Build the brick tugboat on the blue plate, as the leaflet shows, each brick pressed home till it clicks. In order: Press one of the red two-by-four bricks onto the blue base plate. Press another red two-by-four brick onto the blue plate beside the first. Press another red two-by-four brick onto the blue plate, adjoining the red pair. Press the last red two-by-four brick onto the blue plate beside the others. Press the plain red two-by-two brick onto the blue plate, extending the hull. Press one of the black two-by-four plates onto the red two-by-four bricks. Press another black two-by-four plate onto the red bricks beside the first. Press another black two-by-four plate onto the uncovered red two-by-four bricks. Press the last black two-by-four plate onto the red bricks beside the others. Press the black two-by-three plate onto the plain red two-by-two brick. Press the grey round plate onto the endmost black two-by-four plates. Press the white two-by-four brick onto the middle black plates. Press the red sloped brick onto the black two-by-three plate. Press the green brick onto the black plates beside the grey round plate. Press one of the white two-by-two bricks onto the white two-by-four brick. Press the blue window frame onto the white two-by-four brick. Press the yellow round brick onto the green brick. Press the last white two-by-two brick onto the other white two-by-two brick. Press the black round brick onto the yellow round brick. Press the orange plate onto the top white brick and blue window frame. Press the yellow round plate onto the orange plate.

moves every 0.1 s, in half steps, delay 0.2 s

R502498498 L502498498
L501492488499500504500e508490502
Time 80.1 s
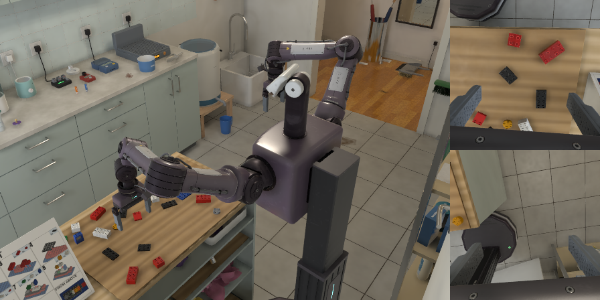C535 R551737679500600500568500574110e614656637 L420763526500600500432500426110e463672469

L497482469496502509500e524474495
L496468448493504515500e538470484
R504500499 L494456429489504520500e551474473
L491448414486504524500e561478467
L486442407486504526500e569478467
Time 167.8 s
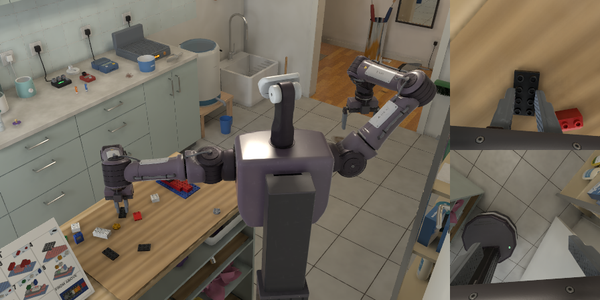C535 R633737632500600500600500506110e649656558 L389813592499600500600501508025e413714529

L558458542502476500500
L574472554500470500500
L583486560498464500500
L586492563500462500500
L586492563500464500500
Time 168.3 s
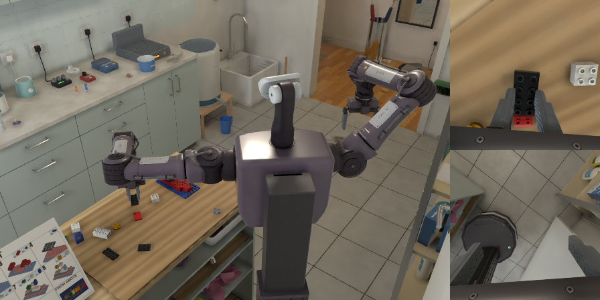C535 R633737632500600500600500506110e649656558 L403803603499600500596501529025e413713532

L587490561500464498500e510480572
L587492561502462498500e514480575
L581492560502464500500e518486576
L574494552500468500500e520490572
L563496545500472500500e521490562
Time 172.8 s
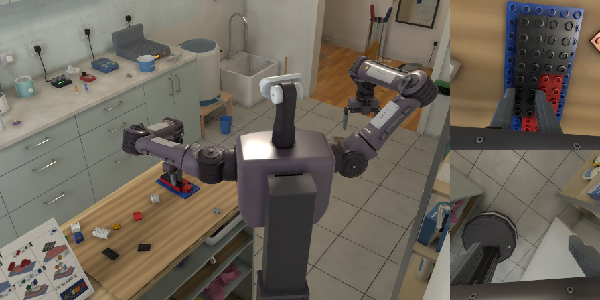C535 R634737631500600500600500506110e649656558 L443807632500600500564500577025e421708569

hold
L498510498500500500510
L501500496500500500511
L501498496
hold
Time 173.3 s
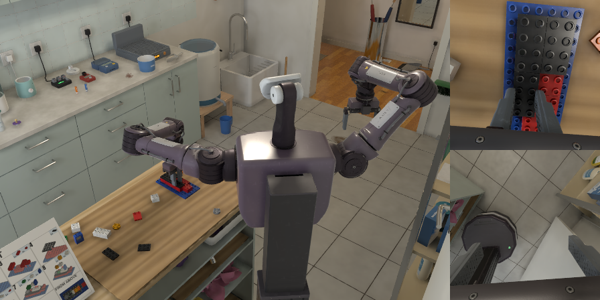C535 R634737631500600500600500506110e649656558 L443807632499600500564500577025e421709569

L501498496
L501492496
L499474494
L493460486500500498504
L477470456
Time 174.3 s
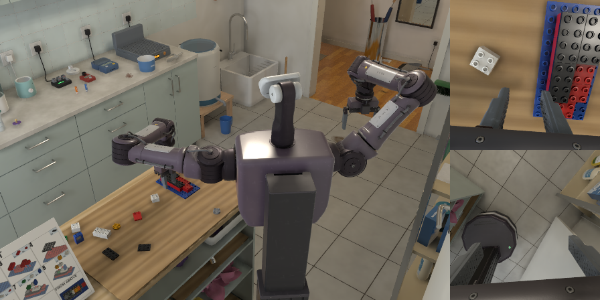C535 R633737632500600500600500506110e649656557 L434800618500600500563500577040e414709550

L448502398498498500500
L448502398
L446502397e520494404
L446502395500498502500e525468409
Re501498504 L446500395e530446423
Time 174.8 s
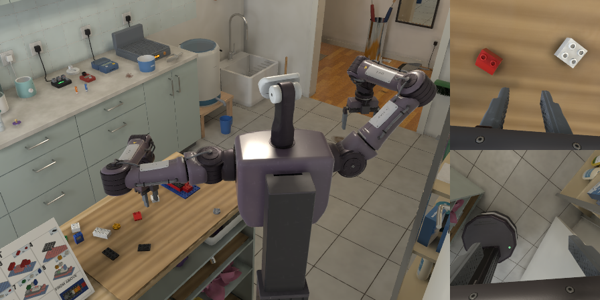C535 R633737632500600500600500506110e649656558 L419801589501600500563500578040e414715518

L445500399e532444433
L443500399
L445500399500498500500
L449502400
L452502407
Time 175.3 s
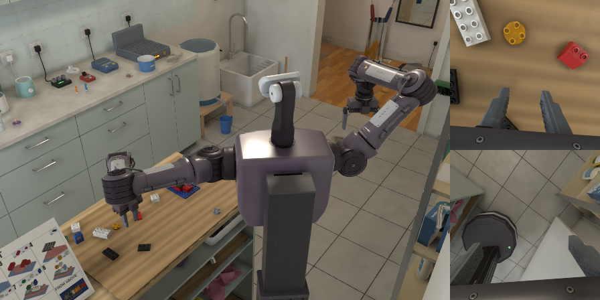C535 R633736632500600500600500506110e649656558 L405802564500600500562500578040e423703496

L459500421e525490471
L469498439e519498478
L481500459500498500500
L487500475
L495500487
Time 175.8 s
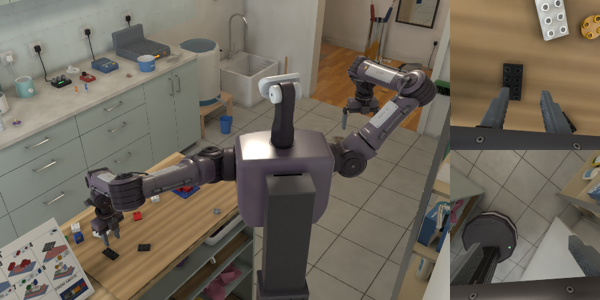C535 R633737632500600500600500506110e649656558 L390802538500600500561500579040e431699486

hold
L502498498
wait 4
L502498500
hold
hold
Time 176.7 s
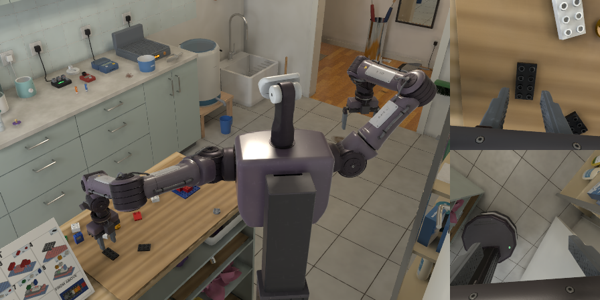C535 R633737632500600500600500506110e649656558 L389802534500600500561500580040e432699485

hold
L502518498
L502538498
L502542498
L500536498
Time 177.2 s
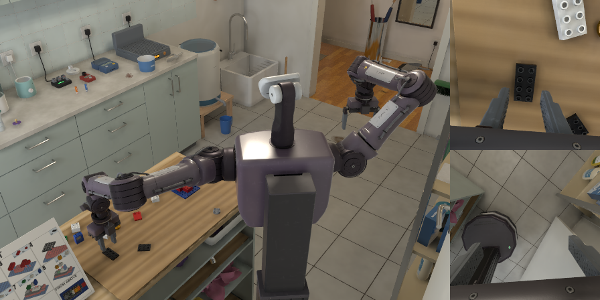C535 R633737632500600500600500506110e649656558 L389805535500600500561500579040e432699486

L500524498
L502512498500500502460
L502504498
L502502498
hold
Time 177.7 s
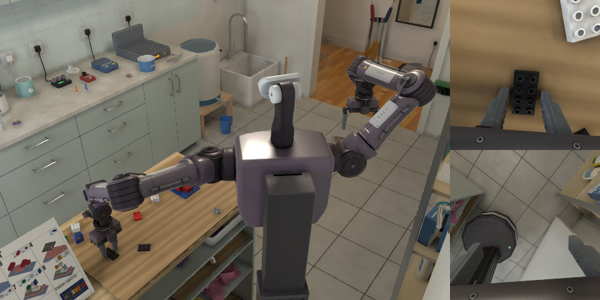C535 R633737632500600500600500506110e649656558 L389813535500600500561500580040e429701488

hold
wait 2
L506482508
L515464522e506498493
L534466551e498502502
L548478579500502500500e480510524
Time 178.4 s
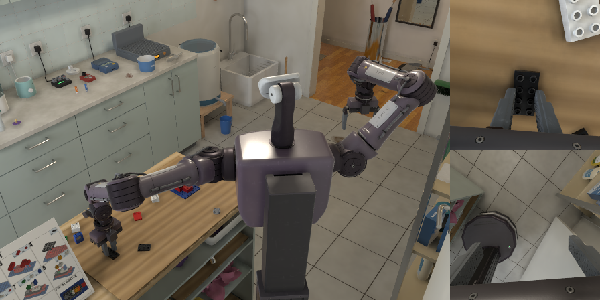C535 R633737632500600500600500506110e649656558 L389812536500600500561501580025e429701488

L556482597e472514535
L561482602e467518546
L563482603500502498500e462518557
L563484603e461520571
L562488605
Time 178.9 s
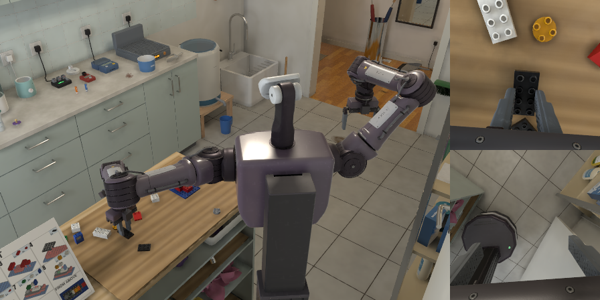C535 R633737632500600500600500506110e649656558 L402805558499600500561501579025e424704495

L563490603
L562490606502502500500
L562492606
L563492603
L562492605
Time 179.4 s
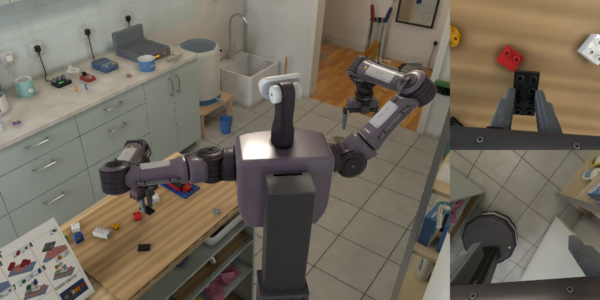C535 R633737632500600500600500506110e649656558 L417802584500600500562500578025e414709518

L562492605500502500500
L561492602e514512618
L560494598e524506612
L554496588e530500603
L547502572502502500500e530492583
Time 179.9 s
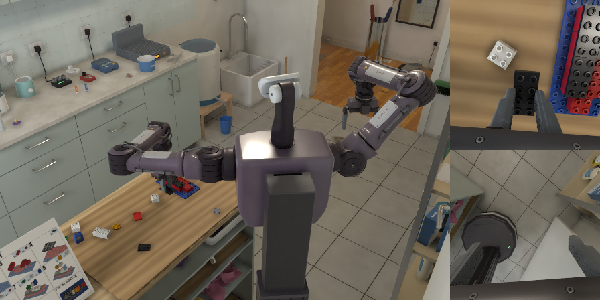C535 R633737632500600500600500506110e649656558 L436800617500600500563500577025e414714549

L536504559502502500500e530486568
L524508540e525484553
L517508526e520486537
L509504514e513490524
L505502507e507496516
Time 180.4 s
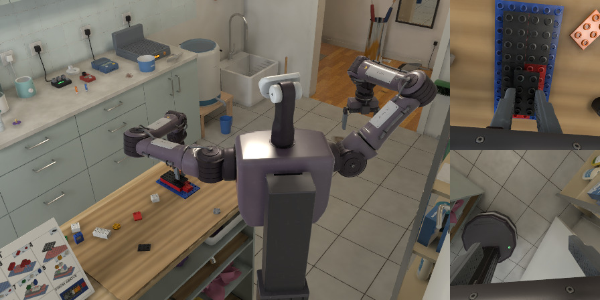C535 R633737632500600500600500506110e649656557 L447801636500600500564500577025e422711570

Le506494510
hold
hold
hold
hold
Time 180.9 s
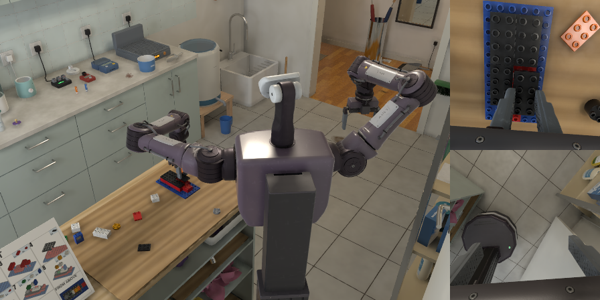C535 R633737632500600500600500506110e649656557 L448802639500600500564500577025e423709573

hold
hold
L499498496
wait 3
L500506498
L500512498
L498514498
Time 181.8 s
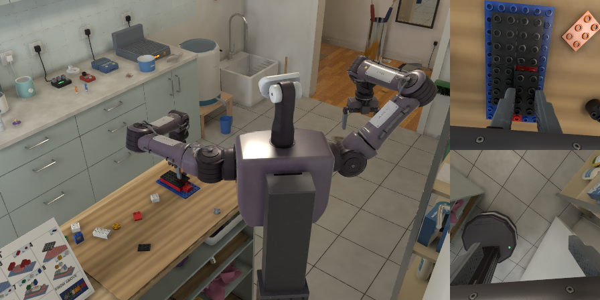C535 R633737632500600500600500506110e649656557 L448802638500600500564500577025e423709573

L500512500
L500506500
L498502500
hold
L497500497
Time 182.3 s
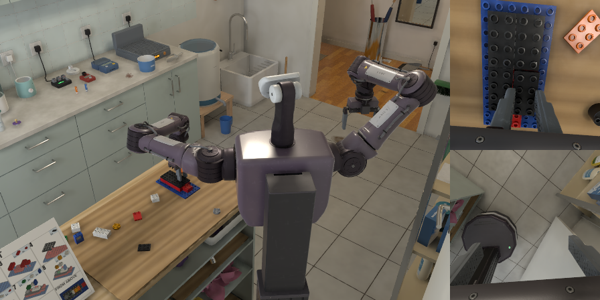C535 R633737632500600500600500506110e649656557 L448805639500600500564500577025e424710574

hold
L497500495
L497500493
L499500494
L503500495
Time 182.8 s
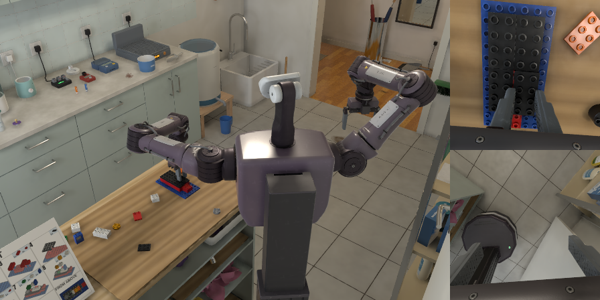C535 R633737632500600500600500506110e649656557 L447805639500600500564500577025e423710574

L505500497
L504500499
L504500501
L502500500
L500500500500500500510
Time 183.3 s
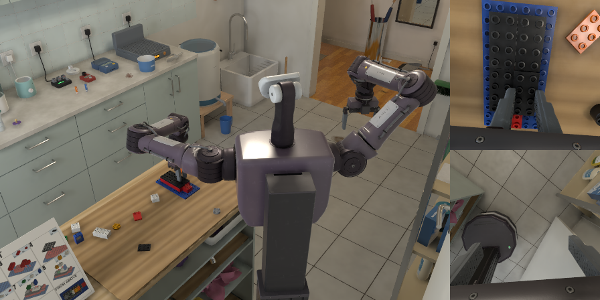C535 R633737632500600500600500506110e649656557 L448806638500600500564500577025e423710573

L498500500500500500503
L498498498500500500508
hold
hold
hold
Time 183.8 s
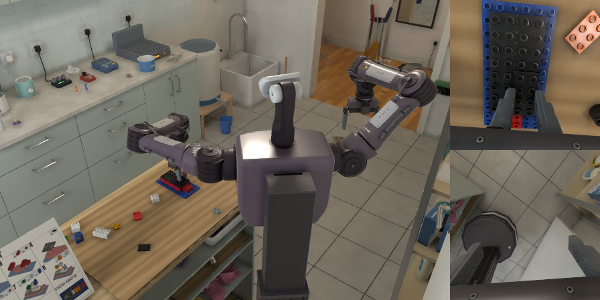C535 R633737632500600500600500506110e649656558 L448806638500600500564500577025e424710574

hold
L500492498
L500488498
hold
L500496498
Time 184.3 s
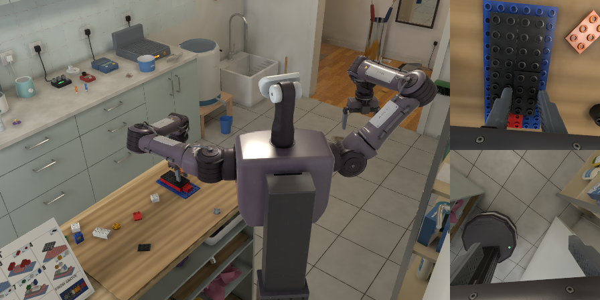C535 R633737632500600500600500506110e649656557 L448805638500600500564500577033e423710574

L500498498500500500481
hold
hold
hold
L500498498
hold
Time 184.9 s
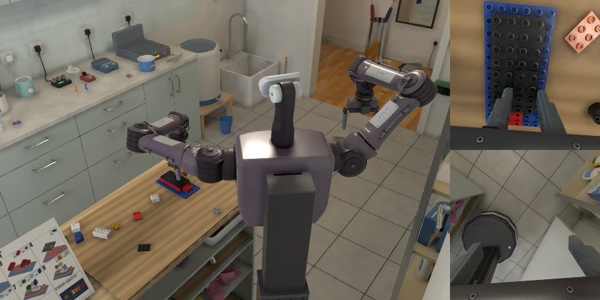C535 R633737632500600500600500506110e649656557 L448804638500600500564501577023e423710574

L500500498
L500510498
L500522498
L500524498
L498530498
L498532498
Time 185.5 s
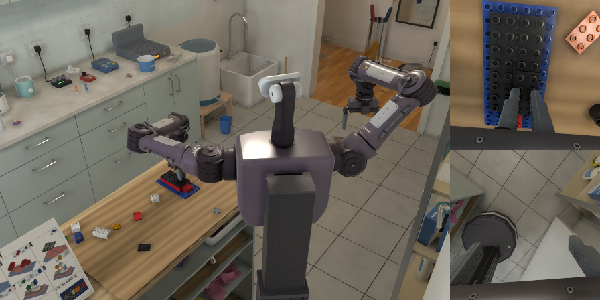C535 R633737632500600500600500506110e649656558 L448805638500600500564500577014e424710574

hold
hold
hold
L498510498
L499496494
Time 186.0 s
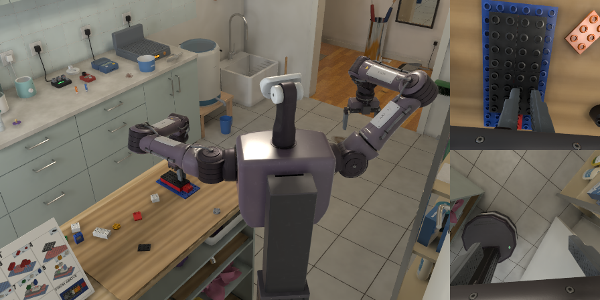C535 R634737631500600500600500506110e649656558 L448806638500600500564500577013e424711575

L495486478500496500500
L489480457502490500526
L482484428502484500500
L474492406500480500500
L470498397500478500500
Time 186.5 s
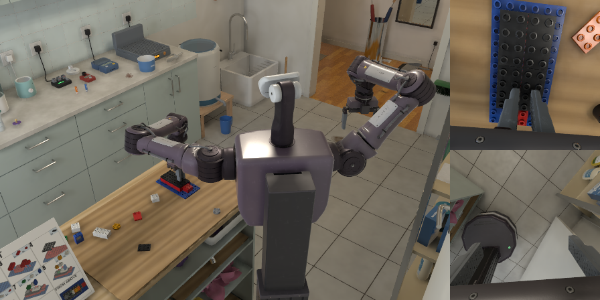C535 R633737633500600500600500506110e649656558 L447805636500600499562501578014e421710569

L469500394500476500500
L469500392500476500500
L470498390498476500500
L470496390498476500500
L470498389500476500500e513506382
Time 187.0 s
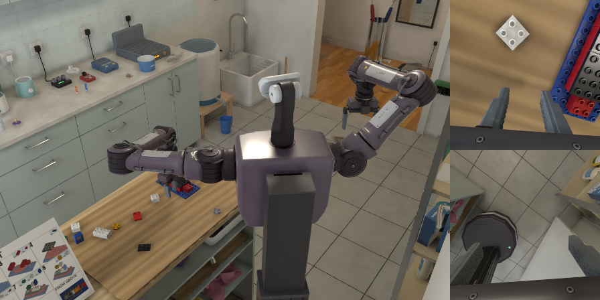C535 R633737632500600500600500506110e649656558 L439803610499600500545500589040e413712541

L470500389500476498500e520496377
Re499500506 L470498390500476498500e531470390
L470498390498476500500e539458400
L469498392498476502500
L471496395500478502500
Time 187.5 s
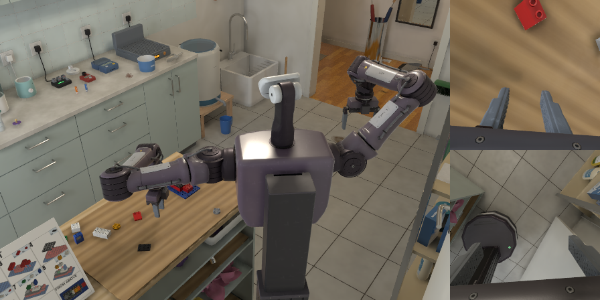C535 R633736632500600500600500506110e649656558 L430803576501600501520499598040e417709508

L473496402500480500500
L478498417500482500500e554484436
L482500434500486500500e544492453
L487500456500490500500e529494472
L492500472500494500500
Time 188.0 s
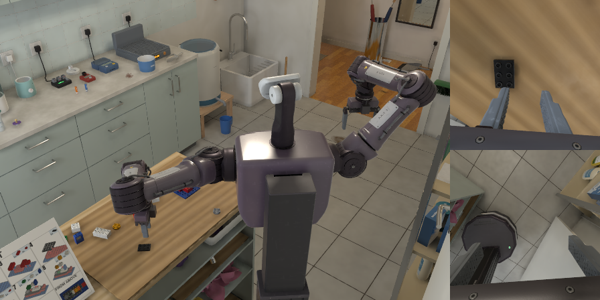C535 R633736632500600500600500506110e649656558 L422802549500600500500500600040e433701484

L497500487
L499500494500498500500
hold
hold
L500518498
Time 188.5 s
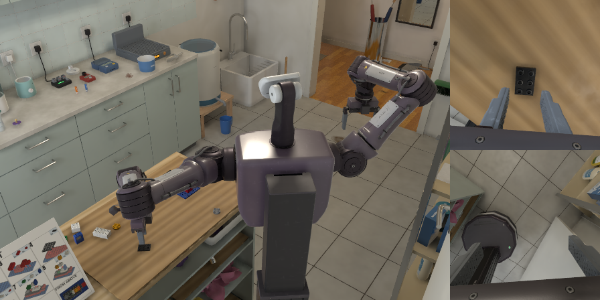C535 R633737632500600500600500506110e649656558 L420802542500600500495500600040e438700479

L498538498
L498542500
L500536500500498500500
L500524498
L500512498500500500460e495510505
